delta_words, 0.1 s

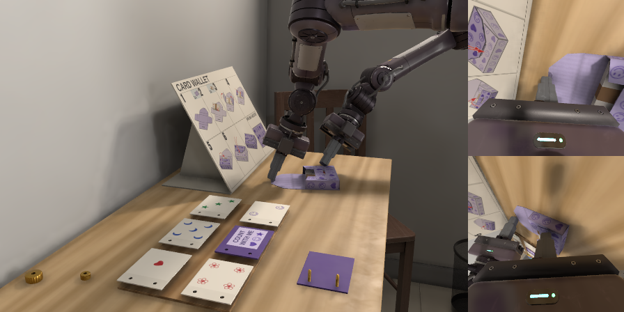R 242 362 1141, -54 69 -48, 82 57 -8, 0. L 97 386 1104, -35 94 4, 93 35 -10, 0. Base. Camera 406, 0 29 96, 100 1 0

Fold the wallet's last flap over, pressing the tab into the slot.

R down 2 tipaway 0 L right 4 down 4 tipaway 0 B500500500
